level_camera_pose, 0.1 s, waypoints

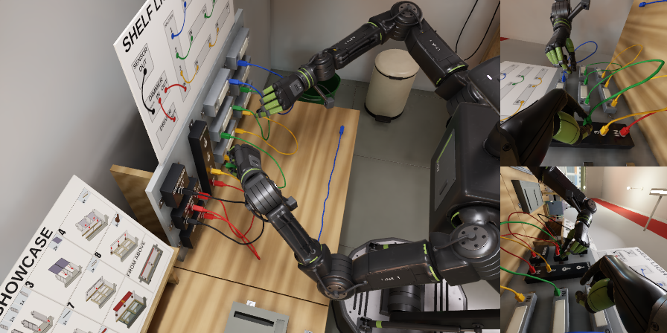R -13 800 782, -87 49 -8, -17 -45 -88, 4, tips 15 33 123, 16 61 124, 7 44 74, -10 41 66, -21 39 59. L -87 846 635, -61 69 39, -27 28 -92, 1, tips 15 -35 124, 16 -57 125, 7 -45 62, -10 -43 55, -22 -42 50. Base. Camera 1066, -4 80 60, 100 5 0
R497700446413549492483455412004t500500500i500500500m500500500r500500500l500500500 L478711409439569539473528408001t500500500i500500500m500500500r500500500l500500500 B500500500

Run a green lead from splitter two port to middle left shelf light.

R498698447412547492482453414001t501506499i501495499m500500499r500500499l500500499 L475711413437569537473526407000t503477491i504523490m500500501
